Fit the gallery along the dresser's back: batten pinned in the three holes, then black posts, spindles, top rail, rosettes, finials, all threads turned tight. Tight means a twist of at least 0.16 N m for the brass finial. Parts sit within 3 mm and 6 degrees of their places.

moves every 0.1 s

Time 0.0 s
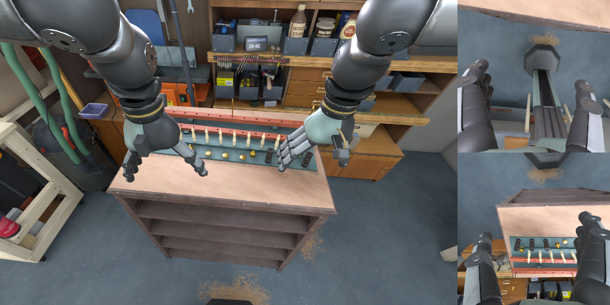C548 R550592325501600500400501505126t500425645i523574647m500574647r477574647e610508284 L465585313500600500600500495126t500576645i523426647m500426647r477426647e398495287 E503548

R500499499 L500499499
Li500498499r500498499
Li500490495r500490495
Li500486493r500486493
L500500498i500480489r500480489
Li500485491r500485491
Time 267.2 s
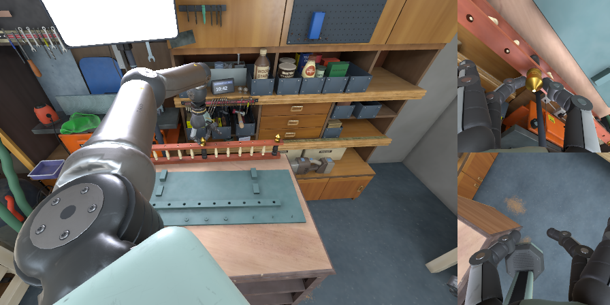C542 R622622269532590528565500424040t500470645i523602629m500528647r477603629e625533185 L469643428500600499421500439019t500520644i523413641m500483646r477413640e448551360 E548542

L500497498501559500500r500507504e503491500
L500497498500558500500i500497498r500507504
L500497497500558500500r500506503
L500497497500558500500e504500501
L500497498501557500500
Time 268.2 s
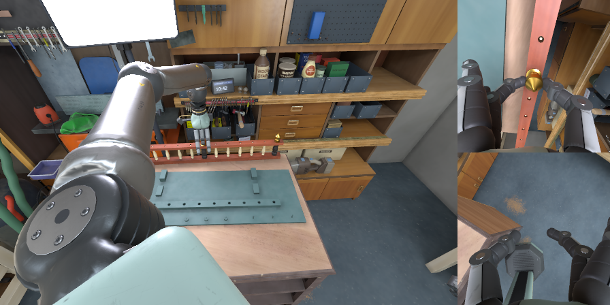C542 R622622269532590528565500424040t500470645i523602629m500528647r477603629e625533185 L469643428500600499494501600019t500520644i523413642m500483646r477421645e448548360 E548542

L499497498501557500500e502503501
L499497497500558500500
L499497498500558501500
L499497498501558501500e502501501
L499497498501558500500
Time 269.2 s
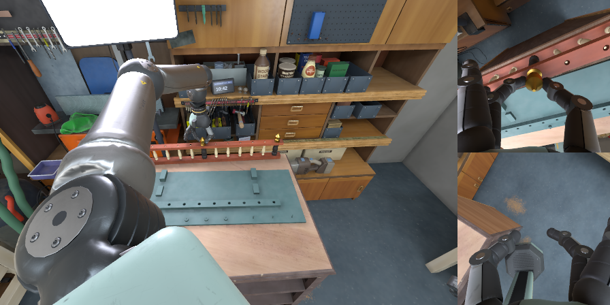C542 R622622269532590528565500424040t500470645i523602629m500528647r477603629e625533185 L468644428500600499589500453019t500520644i523413642m500483646r477421645e449546360 E548542

L499497498501512500500
L499497498
hold
Lt500479491i500499499m500532483r500501500
L500497498500499500500t500493498i500499500m500512496
Lt500501500m500500501r500499500
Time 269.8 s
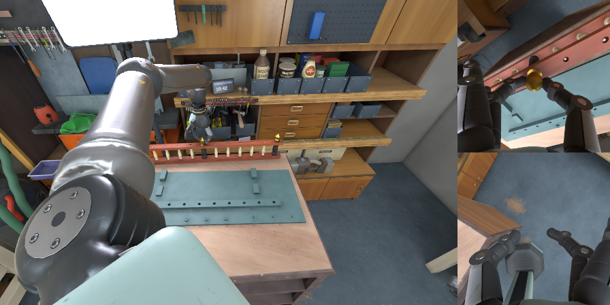C542 R622622269532590528565500424040t500470645i523602629m500528647r477603629e625533185 L468644428500600499587500450020t500520644i523414642m500482646r477422645e448546360 E548542

L500497498500499500500i500499499m500499500r500499500
L500498498500495500500t500500499e503507502
L500499497500475500500t500500499m500500499
L499499497500453500500t500502499m500498499
L499499497500443500500t500503500m500496499
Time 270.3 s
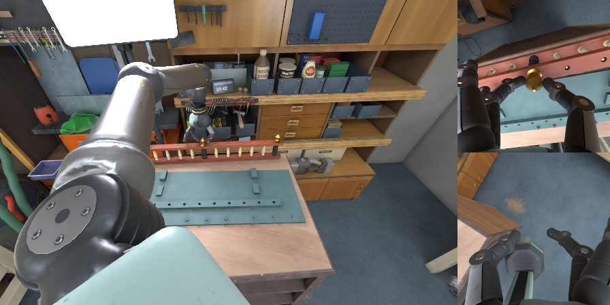C542 R622622269532590528565500424040t500470645i523602629m500528647r477603629e625533185 L468643428500600500599500485025t500523644i523414641m500480646r477421645e448549360 E548542

L500499497500443500500t500504500
L500499497500442500500t500502500i500497498m500497500r500496498
L500499497500442500500t500501501i500491494r500486492e504505502
L500499497500442500500i500488491m500498501r500485491
L501498498500442500500i500489492r500487491
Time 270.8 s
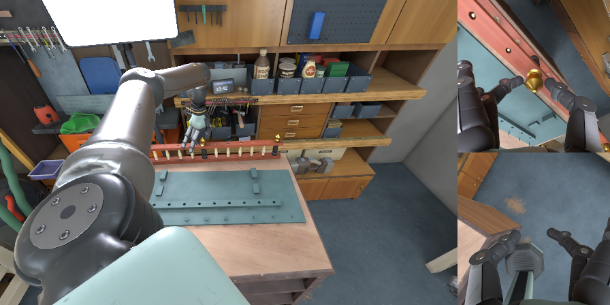C542 R622622269532590528565500424040t500470645i523602629m500528647r477603629e625533185 L469643428500600500560501580032t500526644i523406636m500476646r477410639e448552360 E548542

L500499498500441500500i500492494r500489491
L500500497500442500500i500495496r500491493
L500499497500443500500t500501500r500495496e504502502
L500498498500442500500r500497498
L501498498500442500500i500499499e506500502
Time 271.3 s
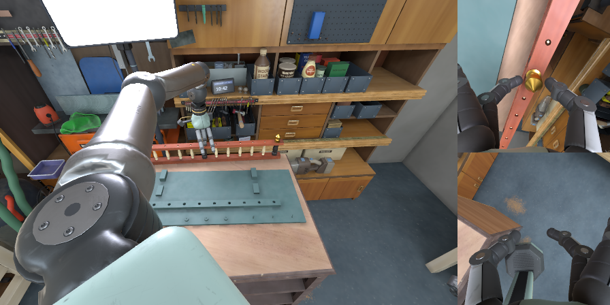C542 R622622269532590528565500424040t500470645i523602629m500528647r477603629e625533185 L469643428500600499466501594034t500526645i523398630m500475647r477399630e448554360 E548542

L500499498500442500500r500499499
L500498498501441500500e504500501
L500498498500442500500
L499499498500442500500i500498498e504500501
L499500497500443500500e502500501
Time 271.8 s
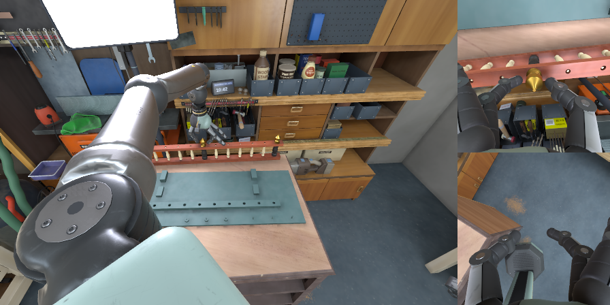C542 R622622269532590528565500424040t500470645i523602629m500528647r477603629e626533185 L469644428500600499400500502034t500527645i523399631m500475647r477398629e449554361 E548542

L500497498500442500500
L500498498500442500500e506499502
L499500497500443500500
L499497498501442500500e501500500
L499498497500441500500
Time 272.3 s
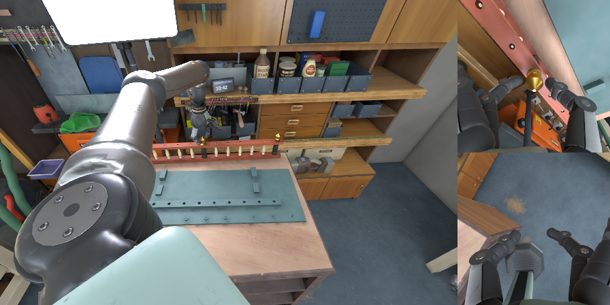C542 R622621269532590528565500424040t500470645i523602629m500528647r477603629e625533185 L468642428500600499451499413034t500527645i523399631m500475647r477398629e448553360 E548542

L499499497500442500500e504499502
L500500497500442500500
L500498498500441500500
L500499497500442500500
L500499497500446500500
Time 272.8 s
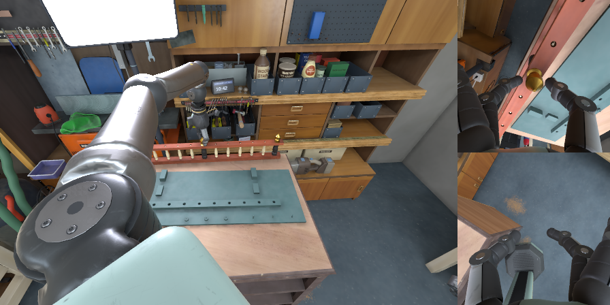C542 R622621269532590528565500424040t500470645i523602629m500528647r477603629e625533185 L468643428500600499556499417034t500527645i523399631m500475647r477398629e448555361 E548542

L499499497500467500500
L500499497500488500500
hold
L500498498
hold
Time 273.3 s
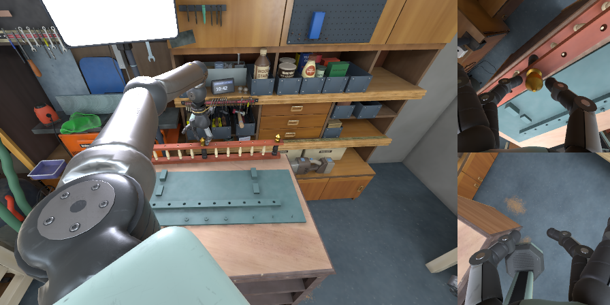C542 R622621269532590528565500424040t500470645i523602629m500528647r477603629e625533185 L468643428500600499578499438034t500527645i523399631m500475647r477398629e448556361 E548542

hold
L500498497501501500500t500499500i500498498m500502500
Lt500495500m500506500
L500498498500501500500
L500498498500501500500t500495500i500498498m500506500
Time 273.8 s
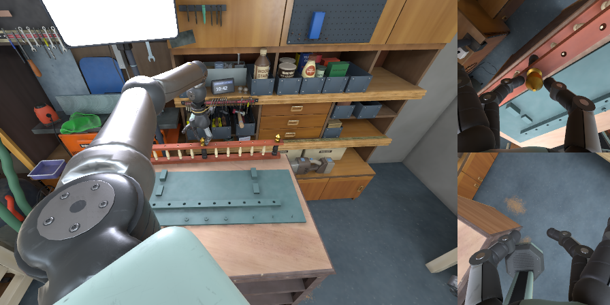C542 R622621269532590528565500424040t500470645i523602629m500528647r477603629e626533185 L468643428500600500577500437027t500524645i523400631m500479647r477398629e448556361 E548542

Lt500495500m500506500
L500498498500505500500t500499500m500501499
L500498498500525500500t500490496i500499499m500517493r500502502
L500499498500546500500t500479491i500502501m500532483r500504504e505494502
L500498498501555500500t500472486i500505504m500541475r500506505
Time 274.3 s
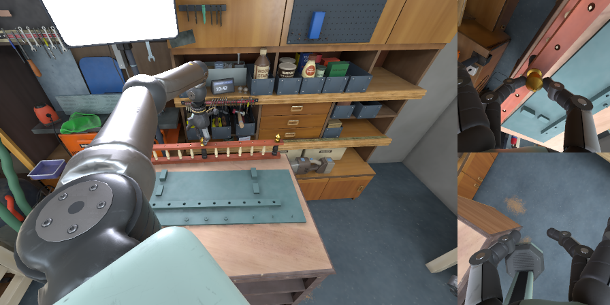C542 R622621269532590528565500424040t500470645i523602629m500528647r477603629e625533185 L469642428500600499549499413021t500521644i523402633m500483646r477399630e448554360 E548542

L500497498501557500500i500506504m500540476r500506505
L500498498500558500500i500504503r500506505
L500497498500558500500t500473487i500502502r500506505
L500497498500558500500i500501500r500507505
L500497498501558500500
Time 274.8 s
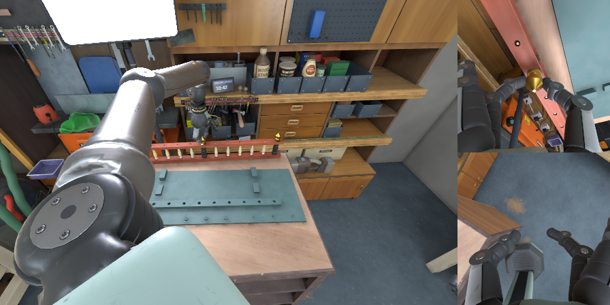C542 R622620269532590528565500424040t500470645i523602629m500528647r477603629e625532185 L469642428500600499456500410019t500520644i523411640m500483646r477407637e448551360 E548542

L500497498501558500500i500502501e504492500
L499497498500558501500i500506503r500503502
L500497497500558501500r500504502
L500496497500557500500i500505503
L499497498500558500500i500505502
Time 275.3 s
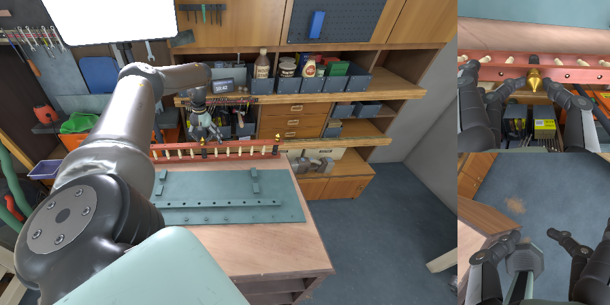C542 R622621269532590528565500424040t500470645i523602629m500528647r477603629e625533185 L469643428500600499400500508019t500520644i523417643m500483646r477415642e448548360 E548542

L499497498501558500500i500504502r500504502e503501501
L499497497501559501500
L499497497500557501500i500502501r500504502
L500496497500557501500e504501502
L500497498501558500500e503502500
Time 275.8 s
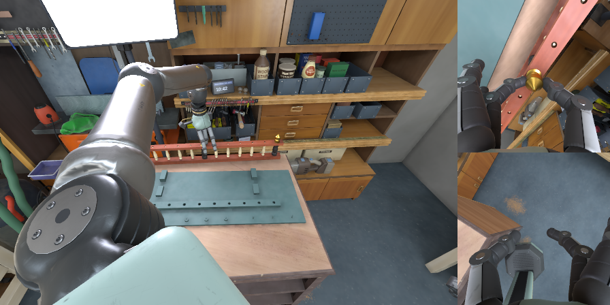C542 R622622269532590528565500424040t500470645i523602629m500528647r477603629e625533185 L469644428500600499461501592019t500520644i523421645m500483646r477419644e448549360 E548542

L499497498501558500500m500539477r500502501e502502500
L499497498501559500500
L499497498500558501500e505499502
L499497498500557501500
L499497498501558500500e504501500
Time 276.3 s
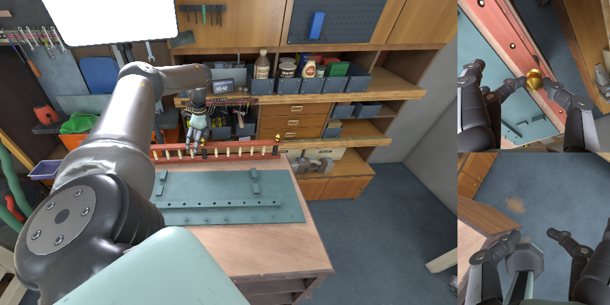C542 R622622269532590528565500424040t500470645i523602629m500528647r477603629e625533185 L468644428500600499564501577019t500520644i523422645m500483646r477421645e448548360 E548542

L500497498501557500500
L499497498501558500500e503502500
L499497498500559500500
L500497498500557500500
L500496499501554500500
